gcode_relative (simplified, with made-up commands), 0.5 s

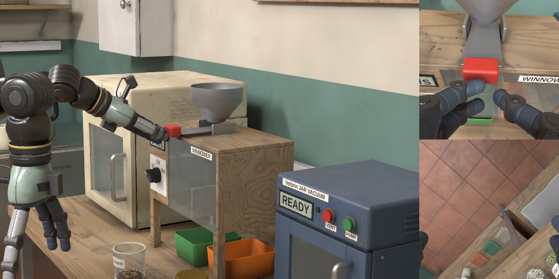R 682 -171 1082, 0 0 -100, 0 100 0, 126, tips 0 -75 146, 12 74 147, -12 74 147. L 695 355 1168, 61 60 -51, 70 -71 0, 8, tips 0 13 146, 12 -12 147, -12 -12 146. Camera 1187 -1049 1465, -26 95 -20, 96 26 0

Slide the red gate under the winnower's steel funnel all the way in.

T1 G91 G1 X-0.4 Y0.0 Z0.0
T2 G91 G1 X-12.1 Y-10.3 Z0.8 A0.0 B0.0 C0.0 S59.2
T2 M100 (thumb) 0.0 26.1 0.0
T2 M100 (index) 0.0 -30.4 -5.1
T2 M100 (middle) 0.0 -26.0 -0.1
